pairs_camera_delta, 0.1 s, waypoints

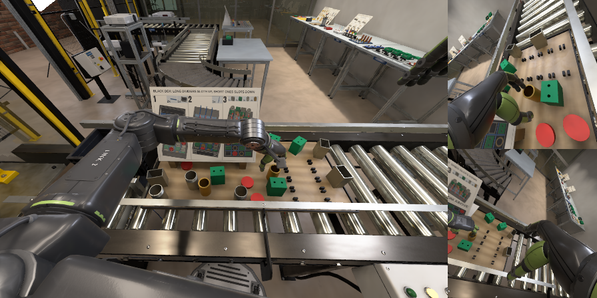R 353 -95 255, 0 68 73, 17 -72 67, 96, tips 15 -12 123, 21 106 124, 4 106 125, -13 107 122, -28 104 102. L 177 62 569, 0 67 74, -88 35 -31, 57, tips 15 -11 124, 24 -82 125, 6 -83 125, -10 -40 66, -21 -39 60. Base. Head 10 47. Camera 559, 0 -68 -73

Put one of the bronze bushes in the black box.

R: position x=+3 y=+1 z=+1 rotation rx=+0.1 ry=+0.0 rz=+0.1 thumb thumb_x=+0 thumb_y=+0 thumb_z=+0 | L: position x=+23 y=-5 z=+9 rotation rx=-0.1 ry=+0.2 rz=+0.4 grip=+1 thumb thumb_x=+0 thumb_y=+0 thumb_z=+0 index index_x=+0 index_y=+0 index_z=+0 middle middle_x=+0 middle_y=+0 middle_z=+0 ring ring_x=+0 ring_y=+0 ring_z=-1 little little_x=+0 little_y=+0 little_z=+0 | base forward=+0 left=+0 turn_left=+0.0 | head pan=-0.2 tilt=+0.0
